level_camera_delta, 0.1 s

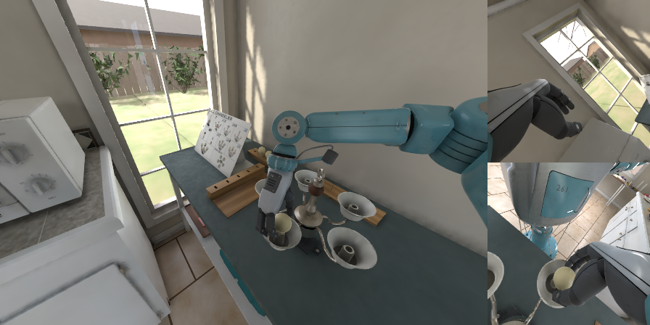R 92 334 257, 30 95 5, -70 25 -67, 53, tips 15 13 124, 21 80 125, 4 81 125. L -556 -170 220, -13 82 56, 19 57 -80, 30, tips 16 -24 124, 21 -69 125, 4 -69 125. Base. Head -13 32. Camera 529, 0 53 84, 100 0 0

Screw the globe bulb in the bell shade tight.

R501500499513446502499t501500500i500500500m500500500 L501500500t500500500i500500500m500500500 B500500500
